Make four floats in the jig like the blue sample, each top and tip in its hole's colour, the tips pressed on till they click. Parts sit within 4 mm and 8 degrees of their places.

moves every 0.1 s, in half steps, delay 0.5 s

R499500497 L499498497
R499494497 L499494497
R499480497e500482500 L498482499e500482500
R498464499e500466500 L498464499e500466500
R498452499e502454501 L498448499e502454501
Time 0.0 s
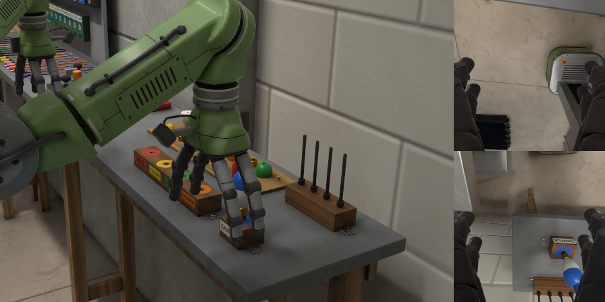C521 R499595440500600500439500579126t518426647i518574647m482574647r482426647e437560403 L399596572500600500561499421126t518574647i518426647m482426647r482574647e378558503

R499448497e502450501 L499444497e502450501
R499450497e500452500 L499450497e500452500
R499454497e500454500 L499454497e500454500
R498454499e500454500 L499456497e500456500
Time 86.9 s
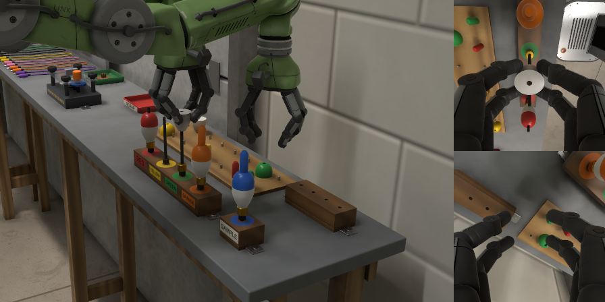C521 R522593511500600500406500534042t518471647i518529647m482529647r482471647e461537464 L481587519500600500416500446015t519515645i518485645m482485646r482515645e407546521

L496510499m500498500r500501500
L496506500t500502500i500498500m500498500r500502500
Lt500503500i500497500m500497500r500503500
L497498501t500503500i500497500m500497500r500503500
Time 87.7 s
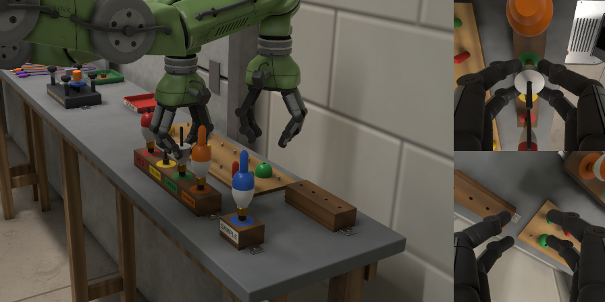C521 R522593511500600500406500534042t518471647i518529647m482529647r482471647e461537464 L481604519500600500416500446017t519517645i518483646m482483646r482517646e405554521

R498510521 L506446550500516500500t500501501
R500520543 L514488585499524502500
R502532565 L518518602499526502500
R504538579 L520532602502526501500
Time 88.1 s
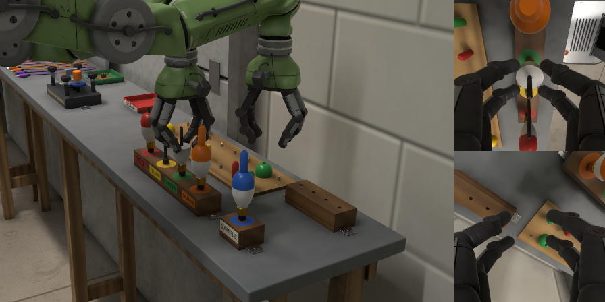C521 R522593511500600500406500534042t518471647i518529647m482529647r482471647e461537464 L481599519500600500416500446023t519519645i518481646m482480646r482520646e405552521

R503542585 L517540599502528501500r500501500
R502540582 L515544594500528500500m500499500
R499536573 L514546589501528498500
R500530560 L515548588501526498500
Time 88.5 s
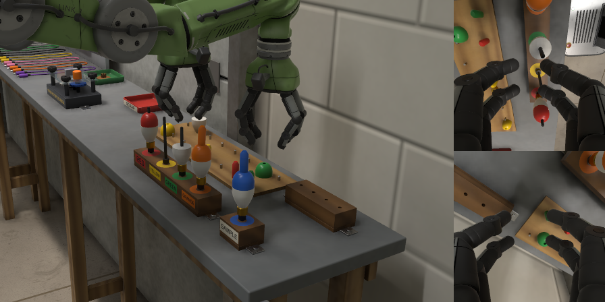C521 R522595513500600500406500535042t518471647i518529647m482529647r482471647e462537467 L482587526501600500412500453024t519520646i518480647m482480646r482520647e408545524

R500520543 L513548576503524499500
R500512528 L511544560503520499500
R497506512 L506536539501514498500
L503526520501510498500
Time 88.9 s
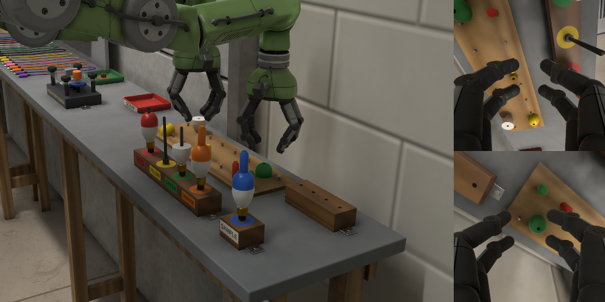C521 R523604532499600499406500534042t518471647i518529647m482529647r482471647e468535479 L487596550499600499403499474024t519520646i518480647m482480646r482520647e413546532

R497498497
L498502499
hold
hold
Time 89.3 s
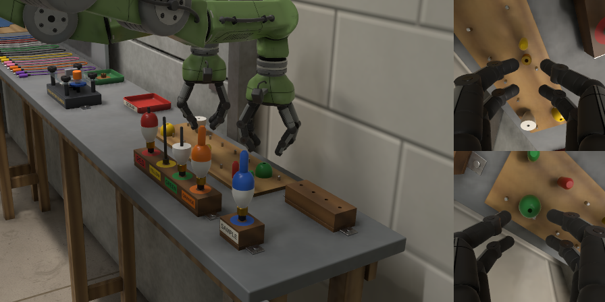C521 R523609542500600499406500535042t518471647i518529647m482529647r482471647e472531487 L489605565499600499401499490024t519520646i518480647m482479646r482521647e418545539

L499518497
L499538497
L499548497
L498542499t500498500i500503500m500502500r500497500
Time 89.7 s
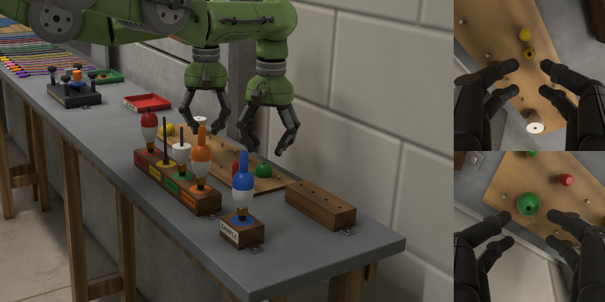C521 R523610543500600499406500534042t518471647i518529647m482529647r482471647e472531487 L490610569500600500400500496024t519520646i518480647m482479646r482521647e418546540

L498530499t500496500i500505500m500508500r500495500
L498516499t500496500i500505500m500510500r500495500
Lt500496500i500505500m500504500r500495500
Lt500496500i500505500m500504500r500494500
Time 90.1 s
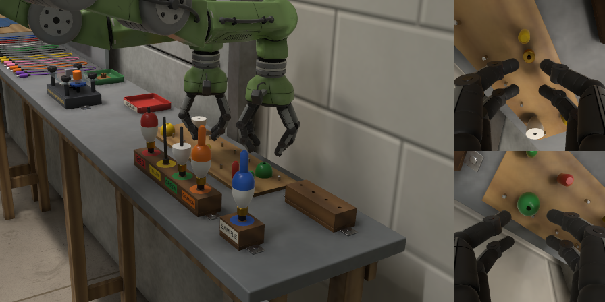C521 R523610543500600500406500534042t518471647i518529647m482529647r482471647e472531487 L490614569500600500400500496024t519520646i518480647m482479646r482521647e418547540

Lt500499499i500502499r500498499
Lt500496498i500507497m500507498r500494497
L496496499t500494497i500511495m500509496r500492496
L497476497500496500500i500510496
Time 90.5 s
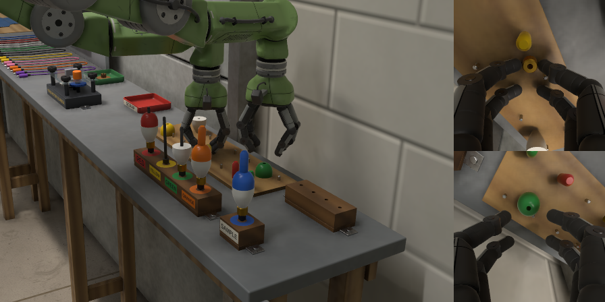C521 R523610543500600500406500534042t518471647i518529647m482529647r482471647e472531487 L490621569500600500400500495017t519517646i518483647m482485646r482517647e419548540

L496450494500492500500t500493498m500505498
L487430484500484500500
L477424472500478500500
L468424460500474500500
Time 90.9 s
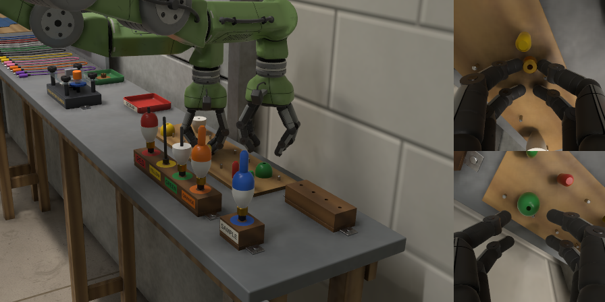C521 R523610543500600500406500534042t518471647i518529647m482529647r482471647e472531487 L490621569500600500400500495015t519516646i518485647m482489646r482512646e419548540

L461428451500472500500e468492477
L456436442499472502500
L453442439499472502500
L450448435499472502500
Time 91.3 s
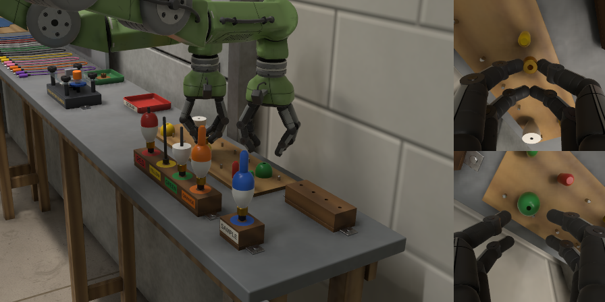C521 R523610543500600500406500534042t518471647i518529647m482529647r482471647e472531487 L489613568500600500401500489013t519515646i518486646m482494644r482508644e417547539

L450452435499474502500
L455460439499476502500
L460468448499480502500
L470480460499486502500
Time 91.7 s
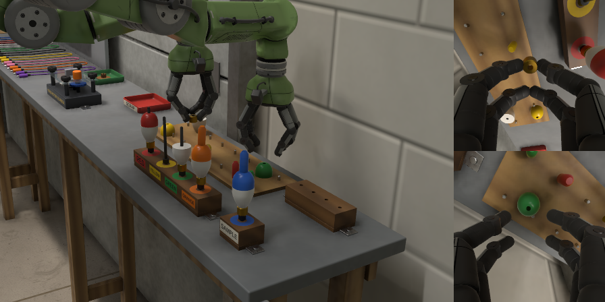C521 R523610543500600500406500534042t518471647i518529647m482529647r482471647e472531487 L482598558501600500404501470013t519515646i518486646m482494644r482508644e409547534

L480488475499490502500
L490494487
hold
hold
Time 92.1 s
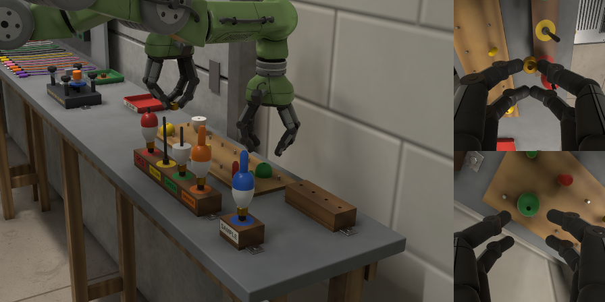C521 R523610543500600500406500534042t518471647i518529647m482529647r482471647e472531487 L472587545501600501412501453013t519515646i518486646m482494644r482508644e400547528

hold
hold
R497518497 L500504489t500494498i500508498m500502500r500498500
R499538497 L502510484t500495498i500507498m500501500r500499500
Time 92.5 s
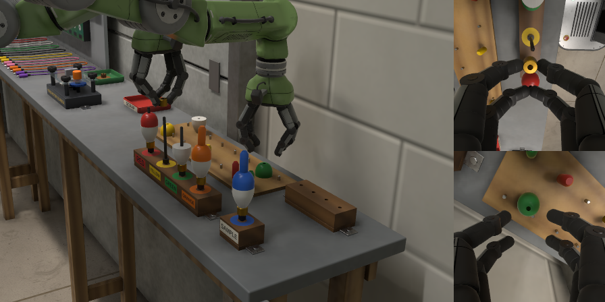C521 R523610543500600500406500534042t518471647i518529647m482529647r482471647e472531487 L468584540500600500416501446013t519515646i518486646m482494644r482508644e396546526

R499548497 L502512484i500506498
R499542497t500503500i500496500m500497500r500503500 L502512490m500500499r500500499
R499530497t500505500i500494500m500492500r500505500 L500510496r500501500
R498516499t500505500m500495500r500505500 L499510497t500496499
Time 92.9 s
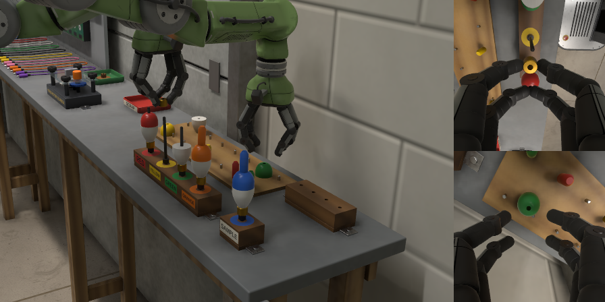C521 R523610543500600500406500534042t518471647i518529647m482529647r482471647e472531487 L468584540500600500416500446013t519515646i518486646m482494644r482508644e396546526

Rt500505500i500494500m500495500r500505500 L498512499i500506498
Rt500499500i500499500m500495500r500505500 L496516499
Rt500502499i500497499m500499499r500501499 Lm500499500
R497500497t500505498i500493497m500495498r500505498
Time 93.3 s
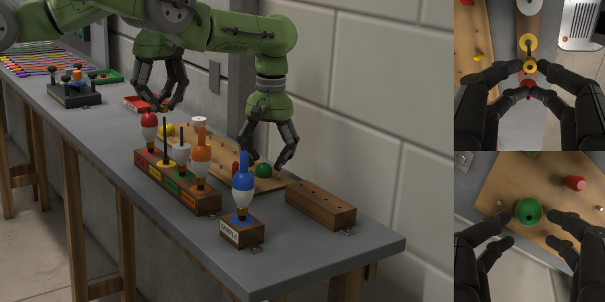C521 R523619542500600499406500534041t518472647i518528647m482529647r482472647e474531489 L469587537500600500416500446014t519515646i518485647m482494644r482508644e396548525

Ri500493498
hold
Rt500505499
hold
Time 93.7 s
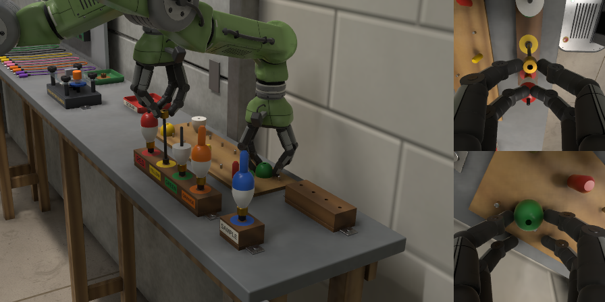C521 R523621543500600500406500534033t518475647i518524647m482522647r482478647e474530490 L469590537500600500416500446014t519515647i518485647m482494644r482509644e396549525

hold
R497500497
hold
hold
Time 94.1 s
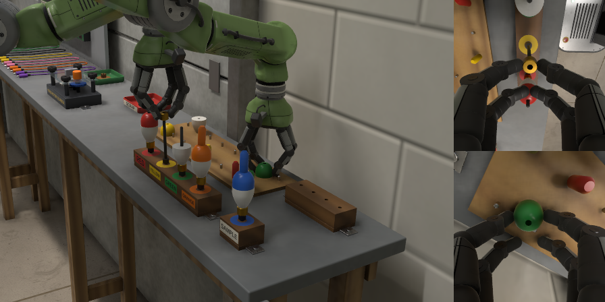C521 R523621543500600500406500534032t518475646i518524646m482518645r482482645e474530490 L469590537500600500416500446014t519515647i518485647m482493644r482509644e396550525

L500524500
L500550500
L500562500
L500560500
L500556500
L500548500t500497499i500504499
L500534500t500499500i500501500
L498520499t500501500i500499500
